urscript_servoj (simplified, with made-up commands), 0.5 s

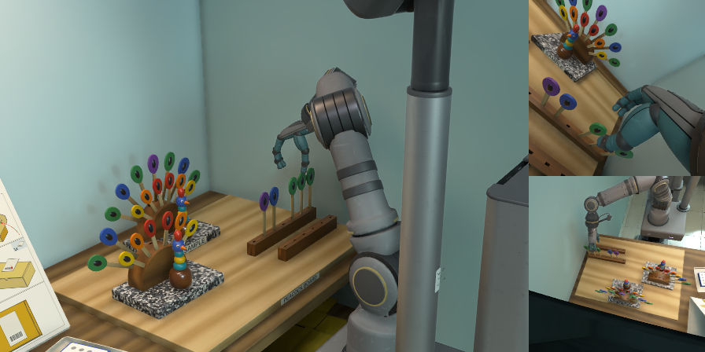R joints 8 23 -52 86 54 64 -71, 448 -295 175, 0 0 -100, 100 -1 0, 46, tips 12 10 105, 18 69 105, 4 69 105. Torso joints 472. Base. Camera -407 950 717, 56 -75 -35, -81 -59 -2
servoj([0.1320, 0.4067, -0.9003, 1.4938, 0.9341, 1.1179, -1.2355])
rq_move(108)
set_thumb([0.012, 0.010, 0.105])
set_index([0.018, 0.069, 0.105])
set_middle([0.004, 0.069, 0.105])
set_torso([0.472])
set_base([0.000, 0.000, 0.0000])

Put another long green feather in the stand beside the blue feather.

servoj([0.1503, 0.4279, -0.8633, 1.5793, 0.9842, 1.0409, -1.3193])
rq_move(185)
set_thumb([0.013, 0.027, 0.103])
set_index([0.018, 0.055, 0.104])
set_middle([0.004, 0.058, 0.105])
